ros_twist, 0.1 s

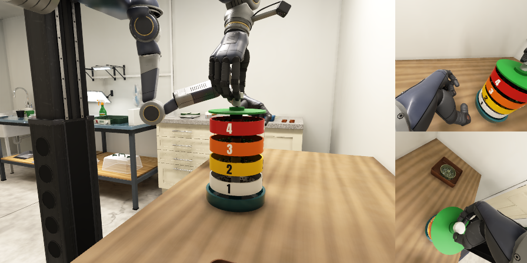R 473 1 266, 2 22 -98, -11 -97 -22, 27, tips 15 25 124, 21 68 126, 4 68 125, -12 60 122, -27 62 109. L 470 174 160, 1 -71 -71, -100 -1 0, 29, tips 16 -16 107, 16 -77 108, 6 -43 74, -10 -40 66, -22 -40 59. Base. Camera 605 -563 268, -38 91 -16, 92 38 -1

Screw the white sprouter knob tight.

right_twist: {linear: {x: -0.004, y: -0.001, z: -0.002}, angular: {x: -0.01, y: 0.00, z: 0.72}}
right_gripper: {position: 0.033}
right_thumb: {thumb_x: 0.002, thumb_y: -0.028, thumb_z: 0.002}
right_index: {index_x: -0.001, index_y: 0.019, index_z: -0.004}
right_middle: {middle_x: 0.003, middle_y: 0.017, middle_z: 0.001}
right_ring: {ring_x: 0.000, ring_y: 0.013, ring_z: 0.000}
right_little: {little_x: 0.000, little_y: 0.013, little_z: 0.000}
left_twist: {linear: {x: 0.000, y: 0.000, z: 0.000}, angular: {x: 0.00, y: 0.00, z: 0.00}}
left_gripper: {position: 0.029}
left_thumb: {thumb_x: 0.000, thumb_y: 0.000, thumb_z: 0.000}
left_index: {index_x: 0.000, index_y: 0.000, index_z: 0.000}
left_middle: {middle_x: 0.000, middle_y: 0.000, middle_z: 0.000}
left_ring: {ring_x: 0.000, ring_y: 0.000, ring_z: 0.000}
left_little: {little_x: 0.000, little_y: 0.000, little_z: 0.000}
cmd_vel: {linear: {x: 0.000, y: 0.000}, angular: {z: 0.00}}
